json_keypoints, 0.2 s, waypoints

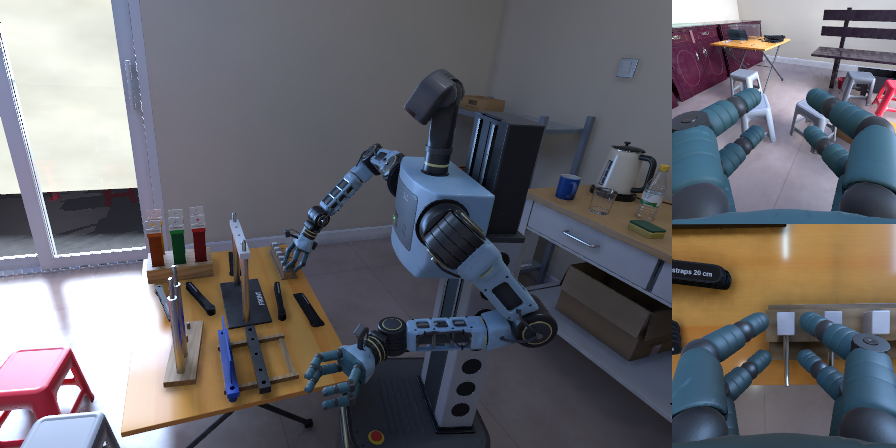R 407 -432 514, 45 13 -88, 26 -97 0, 24, tips 19 -20 131, 19 20 131, -19 20 131, -19 -20 131. L 337 354 687, 78 62 -7, 62 -78 0, 35, tips 19 26 131, 19 -26 131, -19 -26 131, -19 26 131. Base. Camera 390 944 1303, -10 -91 -40, -99 8 6
{"right": {"points": [352.1, -446.8, 619.6, 400.8, -410.5, 513.8, 412.3, -452.7, 513.7], "thumb": [18.6, -19.7, 130.8], "index": [18.6, 20.3, 131.2], "middle": [-18.6, 19.9, 130.7], "ring": [-18.6, -19.7, 130.5]}, "left": {"points": [242.7, 279.4, 695.0, 353.7, 332.1, 686.8, 319.3, 375.5, 687.0], "thumb": [18.6, 25.5, 130.7], "index": [18.6, -26.1, 130.8], "middle": [-18.6, -25.9, 130.6], "ring": [-18.6, 26.3, 130.9]}, "base": [0.0, 0.0, 0.000]}

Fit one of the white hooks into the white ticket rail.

{"right": {"points": [352.3, -446.3, 602.6, 401.3, -411.4, 496.6, 412.3, -453.4, 496.7], "thumb": [18.6, -19.8, 130.6], "index": [18.6, 20.0, 130.6], "middle": [-18.6, 20.3, 130.8], "ring": [-18.6, -20.1, 130.6]}, "left": {"points": [242.9, 279.5, 695.0, 353.9, 332.2, 686.7, 319.6, 375.5, 686.9], "index": [18.6, -26.4, 130.7], "middle": [-18.6, -26.0, 130.5], "ring": [-18.6, 26.4, 130.9]}, "base": [-0.2, 0.0, 0.000]}
